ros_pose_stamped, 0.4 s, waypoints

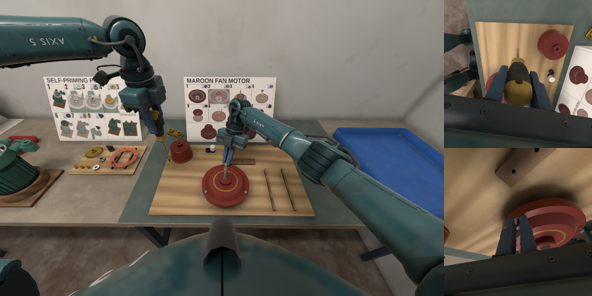R 513 -18 868, -37 20 -91, -49 -87 0, 8. L 474 187 1070, 0 0 -100, 98 -20 0, 33. Base. Head 0 45. Camera 111 0 1337, 71 0 -70, 0 -100 0
right_pose: {position: {x: 0.5128, y: -0.0178, z: 0.8684}, orientation: {x: -0.945, y: 0.248, z: 0.207, w: 0.053}}
right_gripper: {position: 0.0077}
left_pose: {position: {x: 0.4739, y: 0.1870, z: 1.0697}, orientation: {x: 0.775, y: 0.632, z: 0.000, w: 0.001}}
left_gripper: {position: 0.0325}
base: {forward: 0.0000, left: 0.0000, turn_left: 0.000}
head: {pan: 0.001, tilt: 0.779}

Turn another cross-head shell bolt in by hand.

right_pose: {position: {x: 0.5112, y: -0.0183, z: 0.8675}, orientation: {x: -0.945, y: 0.248, z: 0.207, w: 0.051}}
right_gripper: {position: 0.0000}
left_pose: {position: {x: 0.4739, y: 0.1870, z: 1.0702}, orientation: {x: 0.775, y: 0.632, z: 0.000, w: 0.001}}
left_gripper: {position: 0.0185}
base: {forward: -0.0001, left: 0.0000, turn_left: 0.000}
